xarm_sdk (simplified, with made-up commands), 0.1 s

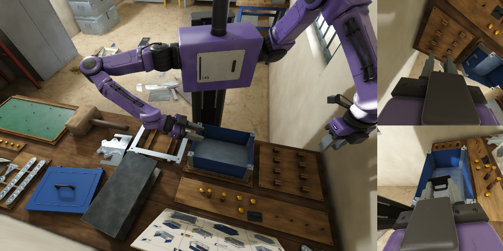R 367 -113 161, 16 89 -42, 99 -17 0, 38. L 520 300 241, 0 0 -100, 0 -100 0, 30. Base. Camera 797 -169 765, -62 2 -78, 8 100 -4
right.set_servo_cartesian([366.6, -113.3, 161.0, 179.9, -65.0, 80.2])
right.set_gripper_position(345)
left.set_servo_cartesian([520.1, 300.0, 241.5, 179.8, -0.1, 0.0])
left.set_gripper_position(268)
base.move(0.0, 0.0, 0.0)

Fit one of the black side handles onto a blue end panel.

right.set_servo_cartesian([366.5, -113.3, 161.2, 179.8, -65.0, 80.3])
right.set_gripper_position(255)
left.set_servo_cartesian([520.0, 300.3, 241.5, 179.8, -0.1, 0.0])
base.move(0.0, 0.0, -1.1)
